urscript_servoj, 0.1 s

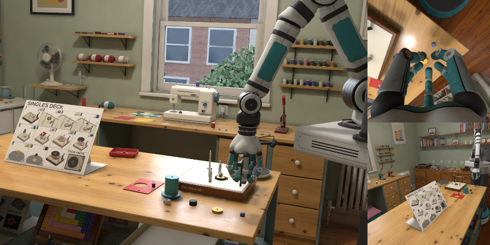R joints -49 23 135 -1 23 -50, 302 274 128, 0 -1 -100, -17 99 -1, 27, tips 0 -22 147, 21 -7 146, 12 17 146, -13 18 146, -21 -6 147. Torso joints 781. Base. Camera -572 1287 538, 75 -64 -17, -64 -77 5
servoj([-0.8493, 0.3984, 2.3482, -0.0201, 0.3964, -0.8727])
rq_move(211)
set_thumb([0.000, -0.022, 0.147])
set_index([0.021, -0.007, 0.146])
set_middle([0.012, 0.017, 0.146])
set_ring([-0.013, 0.018, 0.146])
set_little([-0.021, -0.006, 0.147])
set_torso([0.781])
set_base([0.000, 0.000, 0.0000])

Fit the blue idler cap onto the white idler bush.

servoj([-0.8909, 0.4948, 2.3407, -0.0003, 0.3060, -0.8500])
set_middle([0.013, 0.017, 0.146])
set_little([-0.020, -0.007, 0.147])
set_base([0.000, 0.000, -0.0001])
